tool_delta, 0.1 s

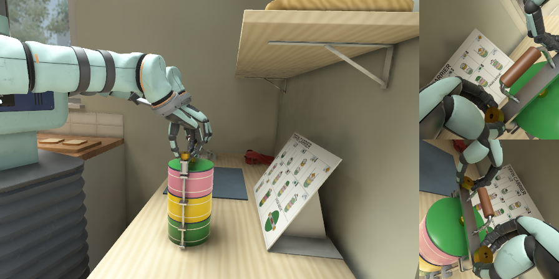R -55 140 544, -1 100 0, 84 1 55, 20, tips 13 24 104, 20 56 105, 5 57 104. L -34 140 687, -1 100 0, -99 -1 13, 18, tips 14 -25 104, 20 -55 104, 5 -56 104. Base. Camera 1259, 1 19 98, 100 -4 0

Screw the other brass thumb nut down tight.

R501501499500500553484t502515495i498492498m500493498 L499499500501500553484t503473487i498514496m499514494 B500500500
